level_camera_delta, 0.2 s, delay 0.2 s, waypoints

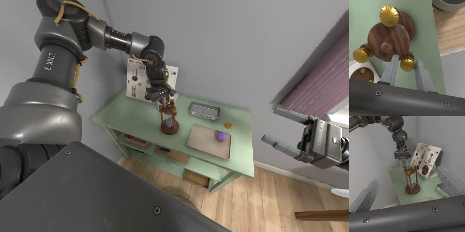R 285 266 201, -76 7 65, 64 -8 76, 110. L -74 445 461, 0 100 0, -79 0 -62, 32. Camera 1451, 0 75 66, 100 0 0

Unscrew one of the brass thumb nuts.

R500500500 L499501500500560500500
